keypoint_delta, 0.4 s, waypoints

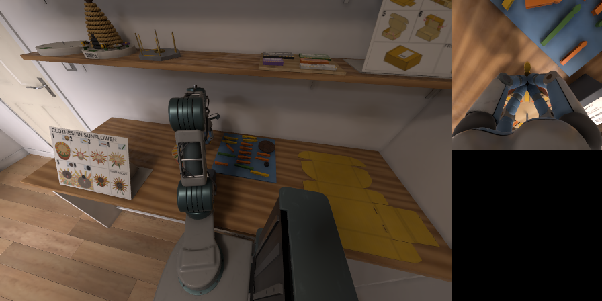R -125 565 664, 0 100 1, -29 1 -96, 7, tips 0 -11 159, 15 0 159, 0 15 159, -12 0 158. Base. Head -78 44. Camera 675, 0 69 72, 100 0 0

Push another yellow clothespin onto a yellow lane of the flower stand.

R495500498497500492501500506t500509496i490500495m500490495r509500496 B500500500 E500500
